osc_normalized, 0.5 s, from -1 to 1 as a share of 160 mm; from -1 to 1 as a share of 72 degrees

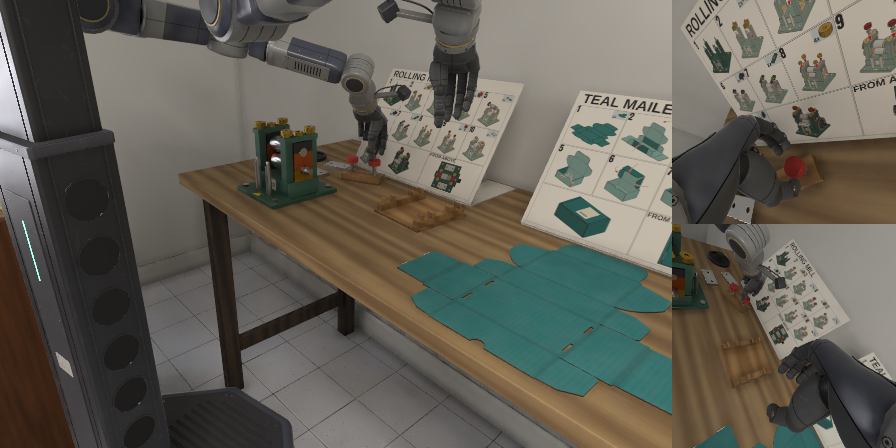R 375 -374 247, 0 0 -100, 94 35 0, 44, tips 15 17 124, 22 76 126, 4 76 126, -13 76 121, -27 78 109. L 616 -98 81, 0 0 -100, -97 -26 0, 41, tips 15 -19 124, 24 -75 125, 7 -75 125, -10 -40 66, -22 -39 59. Base. Camera -405 -717 411, 74 54 -41, 59 -81 0

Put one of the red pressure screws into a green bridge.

[0.000, 0.000, 0.000, 0.000, 0.000, 0.000, 0.09, 0.000, 0.000, 0.000, 0.000, 0.000, 0.000, 0.000, 0.000, 0.000, 0.000, 0.000, 0.000, 0.000, 0.000, 0.000, -0.003, -0.003, -0.118, -0.003, -0.001, 0.004, 0.16, 0.000, 0.000, 0.000, 0.000, 0.000, 0.000, 0.000, 0.000, 0.000, 0.000, 0.000, 0.000, 0.000, 0.000, 0.000, 0.000, 0.000, 0.000]
